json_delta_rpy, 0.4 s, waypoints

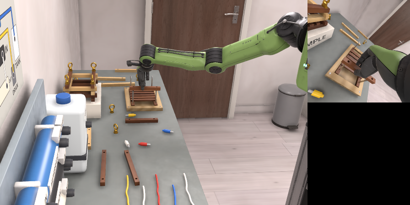R 449 -654 111, -6 -1 -100, -25 -97 2, 12, tips 15 34 125, 21 61 126, 3 61 127, -10 40 66. Base. Camera 1051 795 784, -38 -82 -43, -92 40 5

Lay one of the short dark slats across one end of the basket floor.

{"arm": {"position": {"x": 0.5, "y": -0.1, "z": -36.6}, "rotation": {"roll": 1.0, "pitch": -1.4, "yaw": 0.0}, "grip": 0.00, "thumb": {"thumb_x": 0.2, "thumb_y": 7.5, "thumb_z": -2.1}, "index": {"index_x": 0.0, "index_y": -4.0, "index_z": -0.9}, "middle": {"middle_x": 0.3, "middle_y": -3.3, "middle_z": -1.0}, "ring": {"ring_x": 0.0, "ring_y": 0.0, "ring_z": 0.3}}}
